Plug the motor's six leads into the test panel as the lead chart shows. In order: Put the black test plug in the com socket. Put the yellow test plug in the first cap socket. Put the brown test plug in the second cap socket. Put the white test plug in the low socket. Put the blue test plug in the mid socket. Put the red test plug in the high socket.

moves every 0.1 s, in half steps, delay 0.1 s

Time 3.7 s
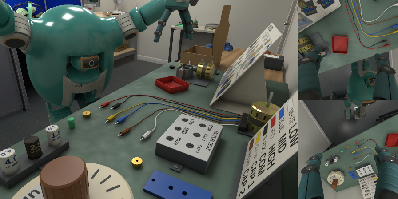C526 R445501408500600501580500559126t500425646i512574647m488574647e385480382 L522530438499600500419500441126t500575645i512426647m488426647e544492507

hold
B500498499
B499493498
B497485496
B496478494
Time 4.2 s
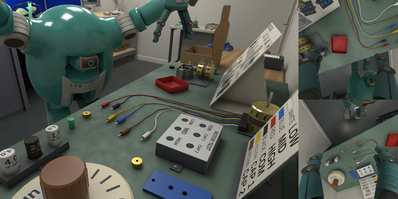C526 R442501407499600501581500559126t500425646i512574647m488574647e382480381 L520530436499600500419499441126t500575645i512426647m488426647e542492505

B495473492
B495470491
B495468490
B495468490
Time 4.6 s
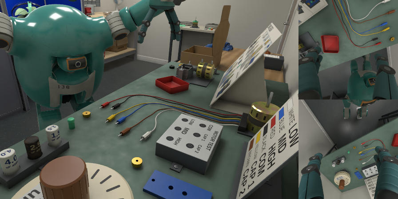C526 R427501400500600501582500557126t500425646i512574647m488574647e367480376 L506530428499600500417499444126t500575645i512426647m488426647e530492496

B495469491
B495472492
B496477493
B497484495
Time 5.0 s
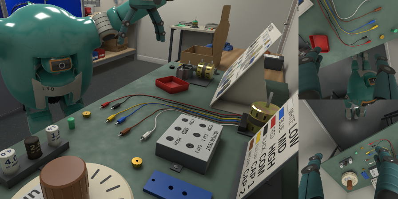C526 R413501394500600501584500555126t500425646i512574647m488574647e353480371 L493530420499600500416500446126t500575645i512426647m488426647e519492487

B498491497
hold
hold
hold
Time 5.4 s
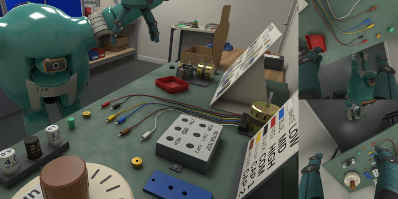C526 R411501393500600501584500554126t500425646i512574647m488574647e350480371 L490530418499600500416500446126t500575645i512426647m488426647e517492486

hold
hold
hold
hold
hold
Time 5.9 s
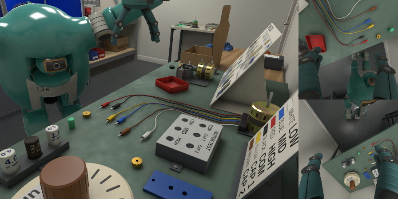C526 R411501393500600501584500554126t500425646i512574647m488574647e350480371 L491530418499600500416500446126t500575645i512426647m488426647e517492486

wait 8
L498498493500494500500t500497500i500503500m500503500
L498498485500488500500t500489500i500511500m500511500
L496496478500482500500t500488500i500512500m500512500
L495498475500476500500t500490500i500511500m500511500
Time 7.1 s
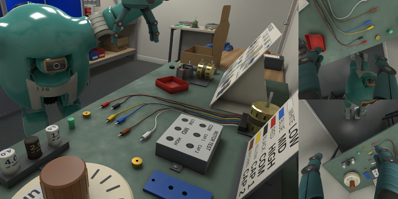C526 R411501393500600501584500554126t500425646i512574647m488574647e350480371 L490530416499600500419500441118t500568646i512433647m488433647e516491483

L495498472500470500500t500492500i500511500m500511500
L495500472500466500500t500494500i500511500m500511500
L495500472498464499500t500494500i500511500m500511500
L495502472498464499500t500494499i500511499m500511499
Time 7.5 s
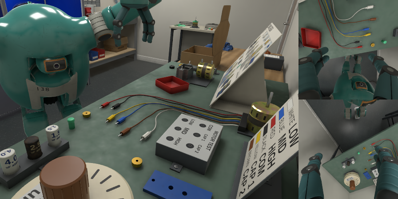C526 R411501393500600501584500554126t500425646i512574647m488574647e350480371 L489529410499600500435500424094t500558646i512447647m488447647e514489478

L495502475500464500500t500493500i500511495m500511495e487488481
L496504478500462500500t500492500i500512490m500512490e488488484
L494504476500462500500t500492499i500513485m500513485e488490484
L496506478500464500500t500491496i500511489m500511489
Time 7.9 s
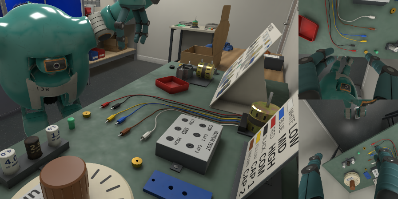C526 R411501393500600501584500554126t500425646i512574647m488574647e350480371 L488530405500600500459500409070t500550646i512462640m488462640e511487474

L496506478498464499500t500491492i500510493m500510493
L496508478498464499500t500491489i500510498m500510498
L496508478500464500500t500488487i500512499m500512499
L497510479500464500500t500490491i500505500m500505500
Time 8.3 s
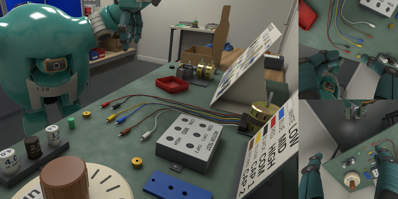C526 R411501393500600501584500554126t500425646i512574647m488574647e350480371 L487532400500600500485500401045t500537636i512475631m488475631e509486470

L497510479500462500500t500492495i500505500m500505500e499510480
L497510479500462500500t500494499i500503500m500503500
L496512478500464500500t500495500
L496512478498464499500t500492500i500502500m500502500
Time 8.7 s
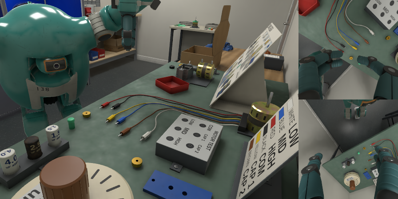C526 R411501393500600501584500554126t500425646i512574647m488574647e350480371 L486534395500600501514501401028t500527629i512482631m488482631e508487465

L497514479497464500500t500494500
L497514479500464500500t500495500
L496516478500464500500t500499499i500502499m500502499
L494516476500464500500t500494496i500506497m500506497
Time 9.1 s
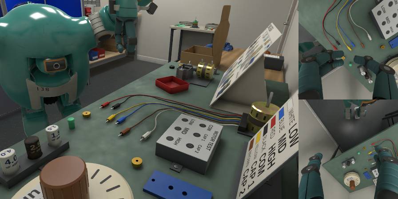C526 R411501393500600501584500554126t500425646i512574647m488574647e350480371 L485537390500600500541500409020t500520629i512483631m488483631e506487461

L496518478500464500500t500498499i500502499m500502499
L497520476498464499500t500499501i500498501m500498501
L495522475498464499500e485498481
L494524473500464500500e484500478
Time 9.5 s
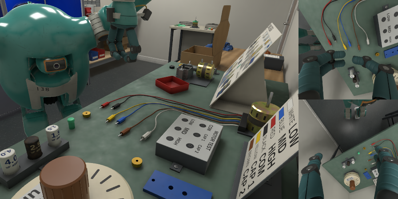C526 R411501393500600501584500554126t500425646i512574647m488574647e350480371 L484541385500600500564500423016t500518628i512485630m488485630e503488457

L494528471500464500500e485504474
L495532469498464499500
L495530472497470500500
L496526478499480502500
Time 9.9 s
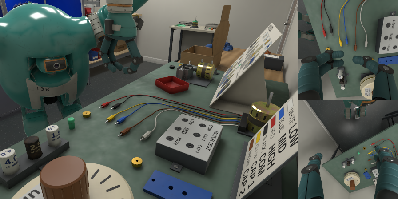C526 R411501393500600501584500554126t500425646i512574647m488574647e350480371 L483547379500600500583500443018t500518629i512483631m488483631e500489451

L498518485500488500500
L498510490500492500500
L500504494
hold
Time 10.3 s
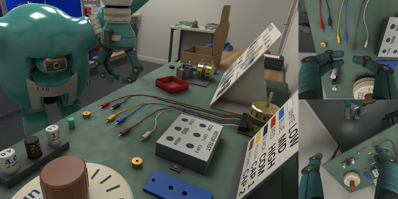C526 R411501393500600501584500554126t500425646i512574647m488574647e350480371 L482551376500600500587500451018t500518629i512483631m488483631e499490448

hold
hold
hold
L497502513
L493502529
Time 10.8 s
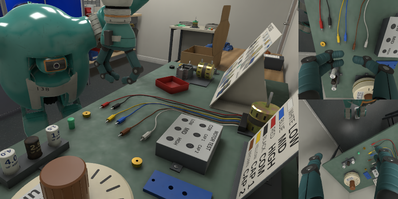C526 R411501393500600501584500554126t500425646i512574647m488574647e350480371 L482551376500600500587500451018t500518629i512483631m488483631e500490449

L492504546502500504500
L488508559502500507500
L485518572502502510500
L484530579504502514500
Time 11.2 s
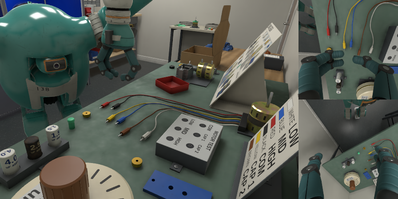C526 R411501393500600501584500554126t500425646i512574647m488574647e350480371 L480553389496600501587504451018t500518629i512483631m488483631e506489459

L485546575504502517500e538514554
L487560566504502517500e534520546
L491572550504502514500e529528528
L494580534503502508500
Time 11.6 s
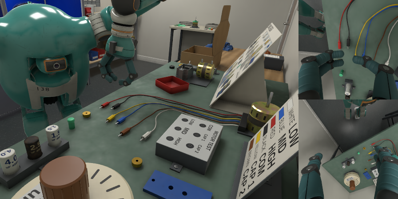C526 R411501394500600501584500554126t500425646i512574647m488574647e350480371 L477566403485599504585515450018t500518629i512483631m488483631e514493469

L497570519
L498552509
L500532503
L500518500
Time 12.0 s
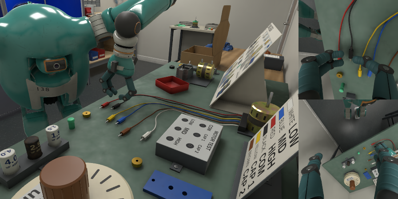C526 R411501393500600501584500554126t500425646i512574647m488574647e350480371 L476577406483598505585517450018t500518629i512483631m488483631e516498468

L500508500
hold
hold
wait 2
L503506500
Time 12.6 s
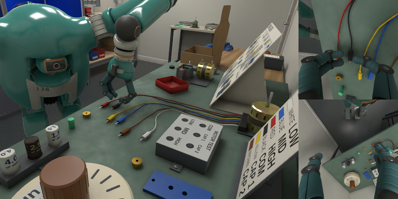C526 R411501393500600501584500554126t500425646i512574647m488574647e350480371 L476579406483598505585517450018t500518629i512483631m488483631e516498468

L507512501498498499500
L506518500
L503520500
L500520500
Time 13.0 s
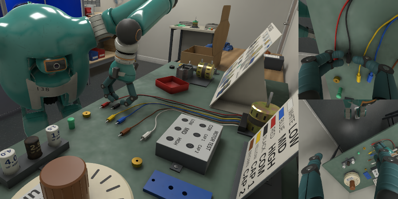C526 R411501393500600501584500554126t500425646i512574647m488574647e350480371 L477582406484599504585516450018t500518629i512483631m488483631e517500468

L501516498498500499500
L505510497495500496500
L510504495494500492500
L512502492492502485500
